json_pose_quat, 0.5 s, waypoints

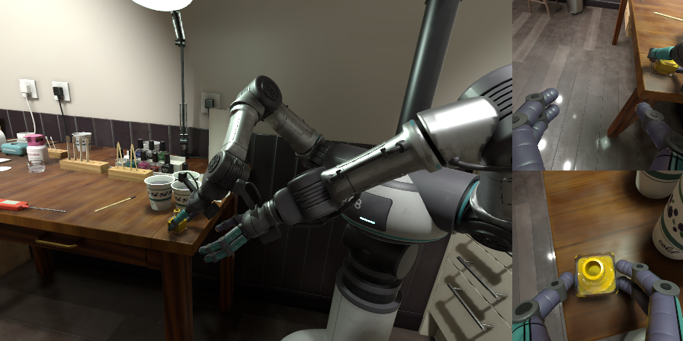R 402 -231 773, 36 -53 -77, -82 -57 0, 33, tips 0 -24 96, 8 20 97, -8 20 97. L 399 -68 821, 62 -56 -55, -67 -74 0, 62, tips 0 37 96, 8 -36 97, -8 -36 97. Camera 557 241 1047, -57 -77 -30, -81 58 7
{"right": {"position": [0.402, -0.231, 0.773], "rotation": [0.159, 0.833, -0.436, 0.301], "gripper": 0.033, "thumb": [0.000, -0.024, 0.096], "index": [0.008, 0.020, 0.097], "middle": [-0.008, 0.020, 0.097]}, "left": {"position": [0.399, -0.068, 0.821], "rotation": [0.170, 0.823, -0.314, 0.441], "gripper": 0.062, "thumb": [0.000, 0.037, 0.096], "index": [0.008, -0.036, 0.097], "middle": [-0.008, -0.036, 0.097]}}

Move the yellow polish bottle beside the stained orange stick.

{"right": {"position": [0.402, -0.230, 0.774], "gripper": 0.013, "thumb": [0.000, -0.009, 0.092], "index": [0.008, 0.008, 0.094], "middle": [-0.008, 0.008, 0.094]}, "left": {"index": [0.008, -0.036, 0.096], "middle": [-0.008, -0.036, 0.096]}}
